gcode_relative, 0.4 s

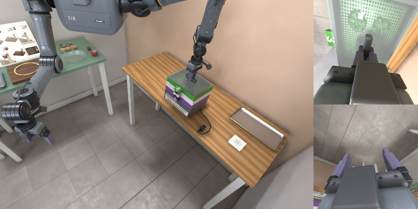R 516 -148 160, 0 0 -100, 0 -100 0, 94. L -16 576 227, 0 0 -100, -71 71 0, 17. Base. Camera 872 386 876, -69 -1 -73, -10 99 7

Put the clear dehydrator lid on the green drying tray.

T2 G91 G1 X0.1 Y-0.5 Z-18.0 A0.0 B0.0 C0.0 S0.1
